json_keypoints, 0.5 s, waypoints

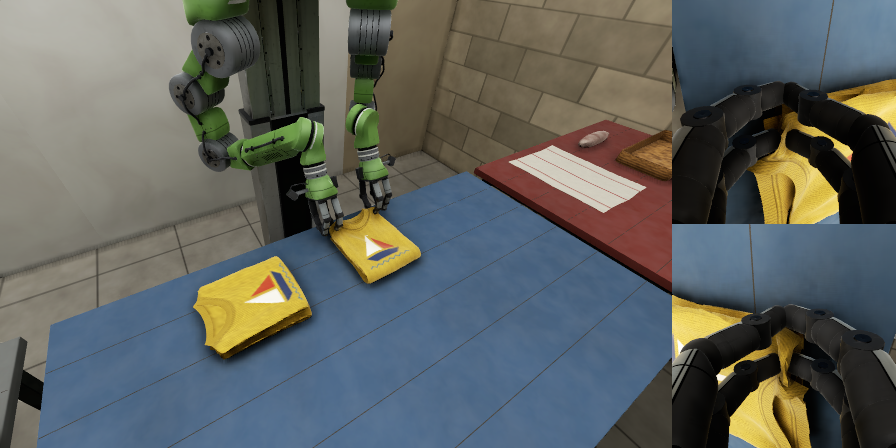R 344 -78 43, 44 1 -90, -90 -3 -44, 0, tips 18 -4 147, 18 5 148, -18 8 145, -18 -8 145. L 337 96 43, 44 2 -90, 90 3 44, 0, tips 18 4 146, 18 -5 147, -18 -8 145, -18 8 145. Base. Camera 872 -390 612, -63 40 -67, 52 86 2
{"right": {"points": [291.3, -79.1, 151.0, 353.1, -77.3, 47.7, 335.2, -78.0, 38.9], "thumb": [18.4, -3.6, 146.6], "index": [18.4, 5.2, 148.3], "middle": [-18.4, 7.8, 144.8], "ring": [-18.4, -8.2, 144.9]}, "left": {"points": [284.6, 94.3, 150.9, 346.4, 96.6, 47.6, 328.5, 95.9, 38.8], "thumb": [18.2, 4.2, 146.4], "index": [18.4, -4.8, 146.9], "middle": [-18.4, -8.2, 144.8], "ring": [-18.4, 8.0, 144.9]}, "base": [0.0, 0.0, 0.000]}

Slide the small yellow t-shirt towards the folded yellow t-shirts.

{"right": {"points": [289.3, -79.4, 142.4, 351.0, -77.5, 39.0, 333.0, -78.1, 30.2], "thumb": [18.4, 25.9, 126.1], "index": [18.4, -39.0, 113.0], "middle": [-18.4, -29.7, 119.0], "ring": [-18.4, 28.5, 119.4]}, "left": {"points": [283.2, 93.8, 142.5, 345.0, 96.0, 39.2, 327.1, 95.3, 30.4], "thumb": [18.3, -25.4, 126.6], "index": [18.4, 36.2, 115.0], "middle": [-18.4, 28.5, 119.1], "ring": [-18.4, -28.6, 119.1]}, "base": [-0.7, 0.0, 0.000]}
